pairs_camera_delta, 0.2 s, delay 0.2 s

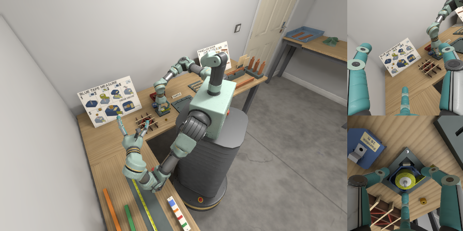R -100 -58 1358, 4 69 73, 73 48 -49, 75, tips 0 -46 147, 40 23 147, -39 23 146. L -215 55 792, -25 -65 72, 97 -23 13, 142, tips 0 82 147, 71 -41 147, -71 -41 147. Base. Camera 979, -3 -69 -73

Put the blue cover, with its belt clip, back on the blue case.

R: position x=-10 y=-30 z=-14 rotation rx=-0.2 ry=-4.6 rz=-4.9 grip=+1 thumb thumb_x=+0 thumb_y=+1 thumb_z=+0 index index_x=-1 index_y=+0 index_z=+0 middle middle_x=+0 middle_y=+0 middle_z=+0 | L: position x=+0 y=+0 z=+0 rotation rx=+0.0 ry=-0.1 rz=+0.0 | base forward=+0 left=+0 turn_left=+0.0
